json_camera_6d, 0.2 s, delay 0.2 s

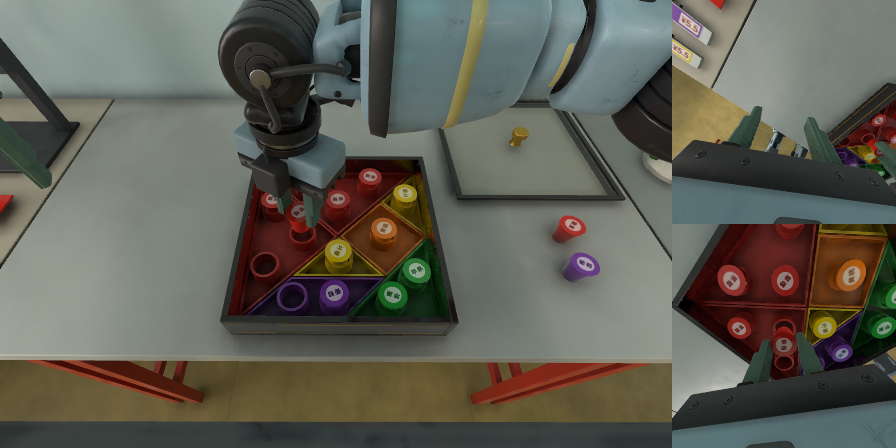R -49 -18 421, 0 58 82, 87 41 -29, 34. L -341 -40 323, 1 58 82, 91 -34 23, 60. Base. Head 0 55. Camera 419, 0 -58 -82
{"right": {"position": [-0.049, -0.018, 0.421], "rotation": [0.500, -0.707, 0.501, 0.866, 0.410, -0.286], "gripper": 0.034}, "left": {"position": [-0.341, -0.040, 0.323], "rotation": [-0.414, -0.742, 0.528, 0.910, -0.341, 0.234], "gripper": 0.060}, "base": [0.000, 0.000, 0.000], "head": [0.002, 0.958]}

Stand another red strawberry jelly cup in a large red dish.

{"right": {"position": [-0.049, -0.014, 0.426], "rotation": [0.499, -0.708, 0.500, 0.867, 0.412, -0.282], "gripper": 0.031}, "left": {"position": [-0.341, -0.040, 0.323], "rotation": [-0.414, -0.742, 0.528, 0.910, -0.341, 0.234], "gripper": 0.060}, "base": [0.000, 0.000, 0.000], "head": [0.000, 0.956]}
